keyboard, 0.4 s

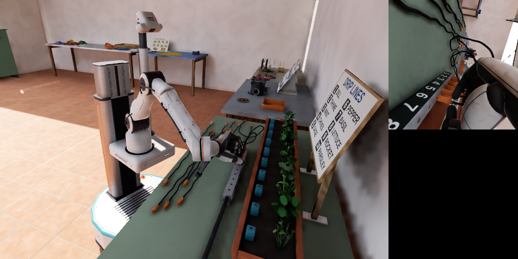R 233 546 876, 87 47 15, -16 -1 99, 5, tips 25 47 155, 25 86 157, 9 61 102, -14 57 91, -31 56 84. Base. Camera 1420, 1 43 90, 100 -3 0

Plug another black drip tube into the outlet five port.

> r1 s1 x1 middle 0 1 2 ring 0 0 2
